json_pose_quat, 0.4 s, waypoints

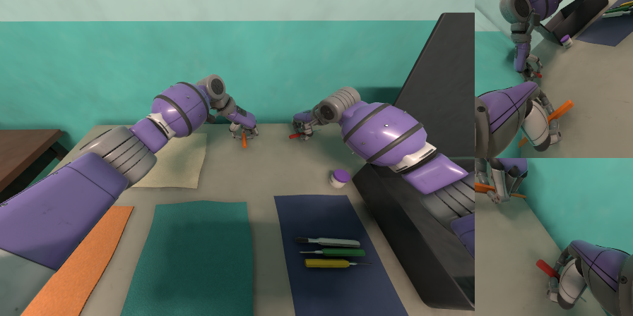R 654 -243 27, 6 -18 -98, 95 31 0, 4, tips 18 33 106, 19 59 107, 7 45 65, -10 42 57. L 637 -25 27, 11 0 -99, -1 100 0, 4, tips 18 -33 106, 18 -59 108, 6 -44 65, -10 -42 57. Base. Head 0 49. Camera 185 0 433, 66 0 -75, 0 -100 0
{"right": {"position": [0.654, -0.243, 0.027], "rotation": [0.077, 0.584, 0.806, -0.058], "gripper": 0.004, "thumb": [0.018, 0.033, 0.106], "index": [0.019, 0.059, 0.107], "middle": [0.007, 0.045, 0.065], "ring": [-0.010, 0.042, 0.057]}, "left": {"position": [0.637, -0.025, 0.027], "rotation": [0.054, -0.006, 0.999, 0.000], "gripper": 0.004, "thumb": [0.018, -0.033, 0.106], "index": [0.018, -0.059, 0.108], "middle": [0.006, -0.044, 0.065], "ring": [-0.010, -0.042, 0.057]}, "base": [0.000, 0.000, 0.000], "head": [0.001, 0.852]}

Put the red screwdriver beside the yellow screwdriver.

{"right": {"position": [0.603, -0.200, 0.060], "rotation": [0.074, 0.625, 0.775, -0.061], "gripper": 0.001, "thumb": [0.018, 0.035, 0.105], "index": [0.019, 0.057, 0.106]}, "left": {"position": [0.595, 0.022, 0.048], "rotation": [0.052, -0.226, 0.973, 0.011], "gripper": 0.000, "thumb": [0.018, -0.035, 0.105], "index": [0.018, -0.056, 0.106], "middle": [0.007, -0.045, 0.065], "ring": [-0.010, -0.042, 0.058]}}
